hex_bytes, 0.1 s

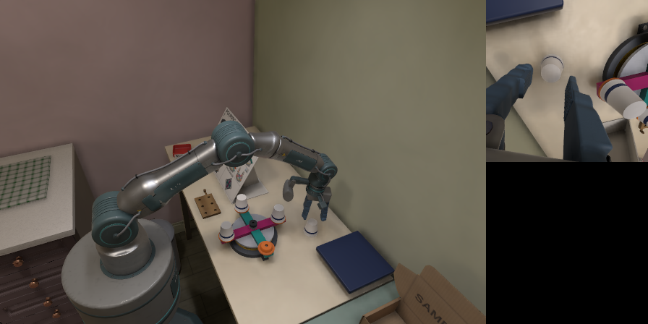R 254 927 860, -11 99 1, -99 -11 8, 57. Base. Camera 1022, 0 61 79, 100 0 0

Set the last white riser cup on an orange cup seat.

7FB7F48308007F58115DD800800800
